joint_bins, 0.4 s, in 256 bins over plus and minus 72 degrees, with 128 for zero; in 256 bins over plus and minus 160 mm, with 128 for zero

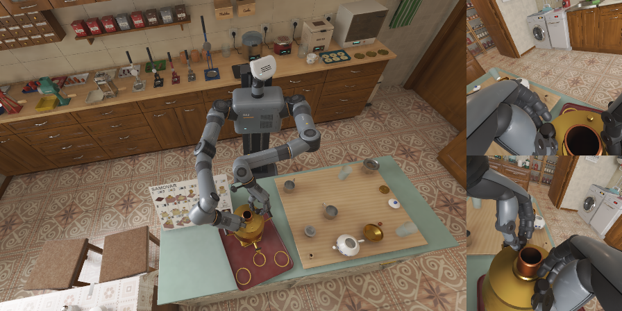R joints 78 31 -30 42 94 -96 -37, 684 -130 283, -31 13 -94, 37 93 1, 24, tips 16 27 123, 25 67 124, 6 67 124, -13 41 63. L joints 96 26 -82 87 63 -105 151, 639 -31 283, 32 -12 -94, -37 -93 0, 26, tips 17 -26 123, 25 -68 125, 6 -68 124, -13 -40 66. Torso joints 612. Base. Camera 1034 -65 1238, -60 -7 -80, -1 100 -8

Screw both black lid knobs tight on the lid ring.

127 129 128 130 128 129 129 45 128 132 129 128 124 128 128 125 129 128 128 130 128 128 128 128 128 129 127 45 128 125 128 128 132 128 128 131 128 128 128 128 128 128 128 128
